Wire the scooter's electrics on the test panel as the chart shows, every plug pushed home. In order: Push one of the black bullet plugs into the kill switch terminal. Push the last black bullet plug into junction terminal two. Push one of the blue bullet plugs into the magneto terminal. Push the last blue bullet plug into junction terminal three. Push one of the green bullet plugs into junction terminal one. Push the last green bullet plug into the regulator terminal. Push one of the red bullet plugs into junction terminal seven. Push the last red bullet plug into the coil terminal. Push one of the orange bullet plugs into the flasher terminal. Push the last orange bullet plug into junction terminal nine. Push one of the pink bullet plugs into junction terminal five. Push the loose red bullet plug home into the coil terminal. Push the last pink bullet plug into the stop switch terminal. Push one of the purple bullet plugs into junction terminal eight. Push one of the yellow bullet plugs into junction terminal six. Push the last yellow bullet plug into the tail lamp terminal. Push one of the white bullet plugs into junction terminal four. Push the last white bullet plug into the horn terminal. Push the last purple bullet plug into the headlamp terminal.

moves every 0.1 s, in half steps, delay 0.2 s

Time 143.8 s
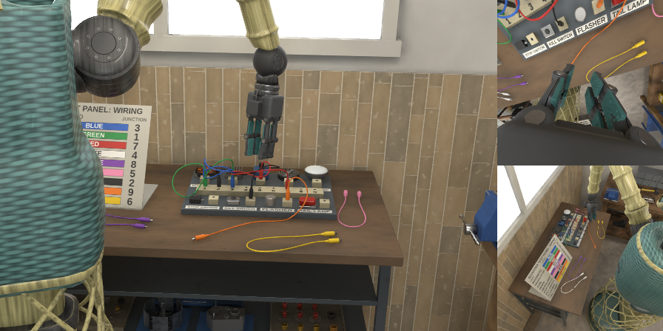C520 R511640655490599487575499434031e476470648

R500500500
hold
hold
R477496486498504509500
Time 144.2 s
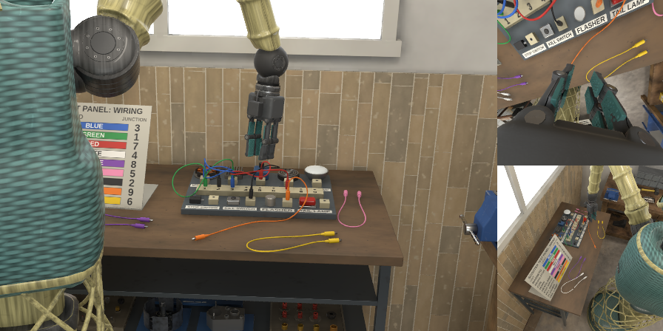C520 R511640655490599487575499434031e477471648

R453494471493508518500
R434496458487514531500
R422504450481520541500
R423520451477520546500
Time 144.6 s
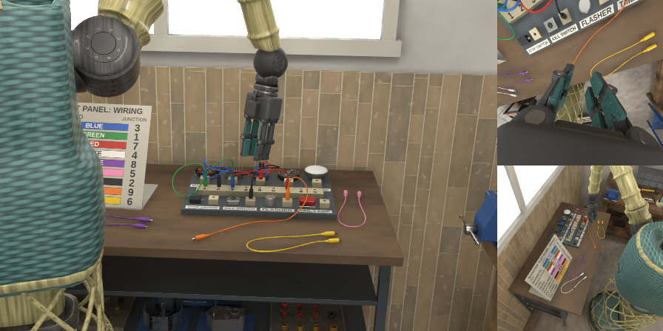C520 R507640652484598485573502432031e478470647

R434538458474518546500
R450558466471516544500e577602549
R465574476468516541500e578628560
R477578486465512539500e573642559
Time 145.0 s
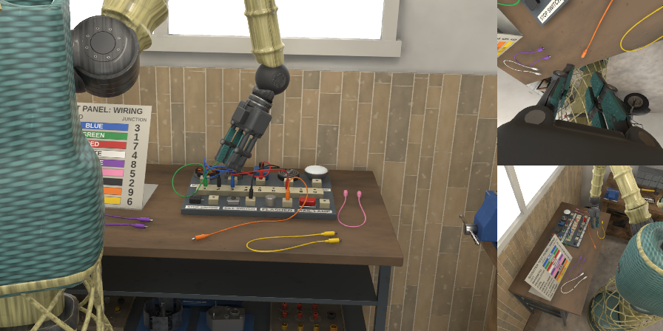C520 R491644643452584476561512421031e491479648

R486578491465508536500e573644543
R492582494466504531500e593646510
R494590495468502528500e609650482
R498578496479502519500e586624475
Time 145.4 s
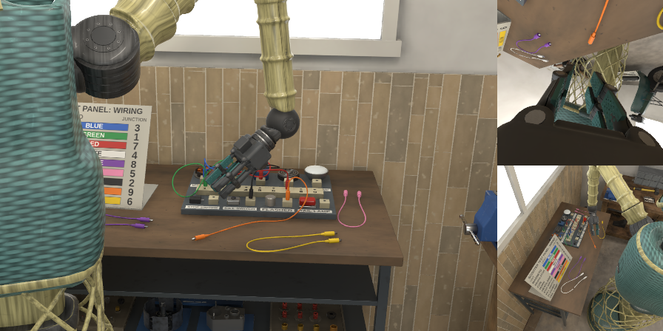C520 R485660639428559462551507414031e506508660

R500560497e544578488
R496532502e515536497
R493510499501500498500e503508500
Re500500500
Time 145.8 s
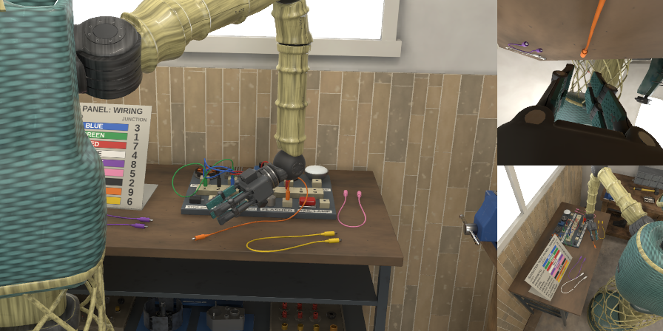C520 R485677639420540455550500413031e523534657

hold
hold
hold
R497500500
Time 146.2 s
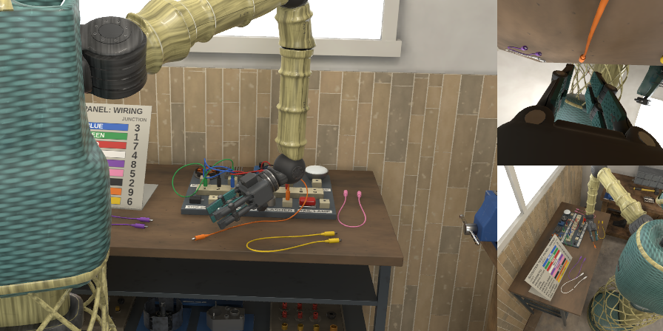C520 R485678639420540455550500413031e523534657

R496500499
R497500500
R502502501
hold
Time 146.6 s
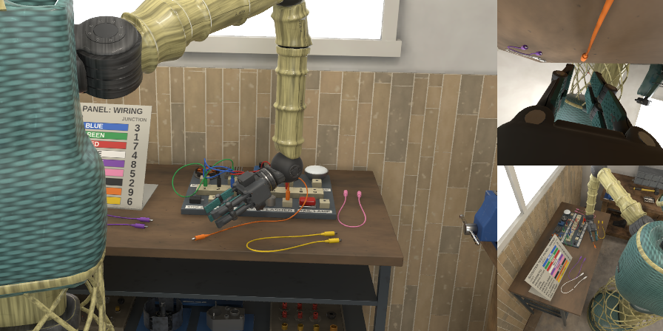C520 R483678639421541455550500413031e523534657

hold
hold
R484506492
R473514485498498499500
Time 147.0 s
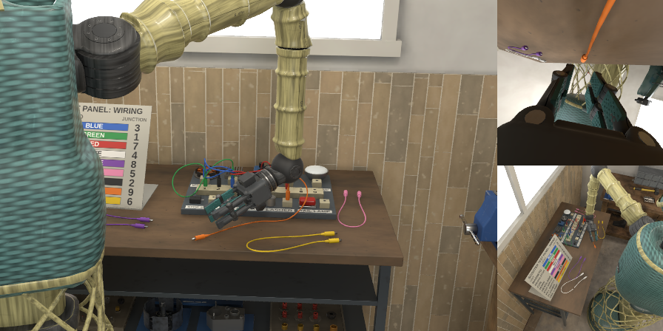C520 R484679639420540455549500413031e523535657

R470518483
R473518485501498498490
R481522489
R491524492
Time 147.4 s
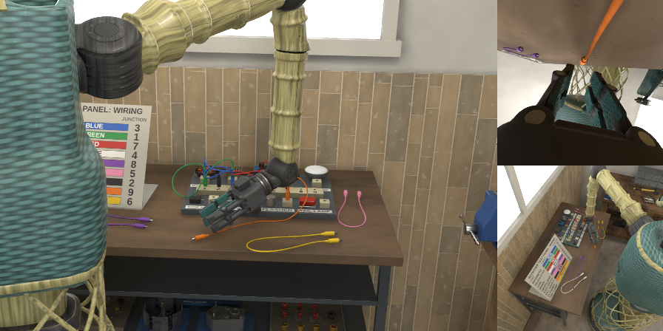C520 R480681637421540454550499414032e522537659

R498520496
R500514500
hold
R497502500501500498490
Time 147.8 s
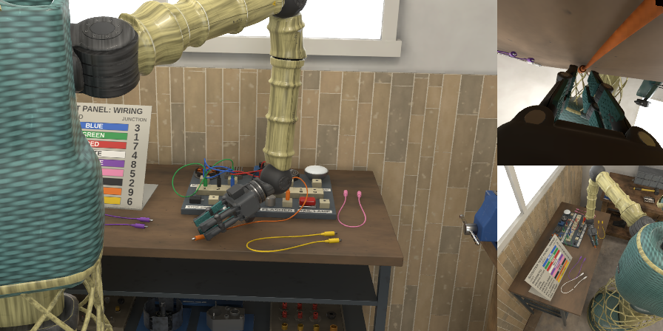C520 R477686635421541453551500414021e523542659

R497502500501500498490
R497502500501500498490
R500502500500500500488
hold
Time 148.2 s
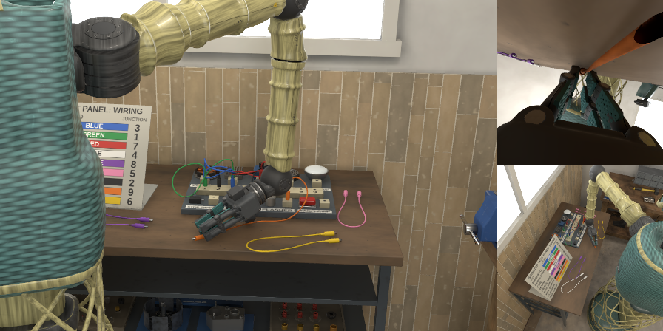C520 R477686635421541453551500414012e523543660

hold
hold
hold
R500476500
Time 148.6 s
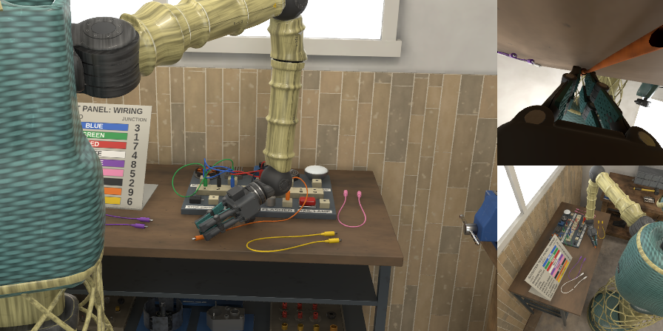C520 R477686635421540453551500414011e523543660

R500446500
R503418503503506500500e464414509
R506402505507510501500e455402507
R517398517514522499500e470394483
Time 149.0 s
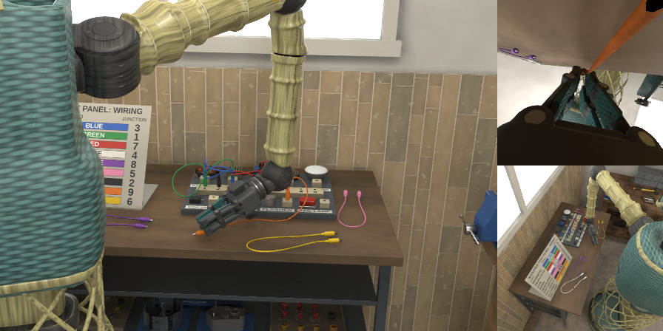C520 R478681635421541454551500414011e523537659

R533402525521538497500e478396471
R554418538525546495500e497410453
R568442549526548491500e525428430
R575466557524548486500e537442419
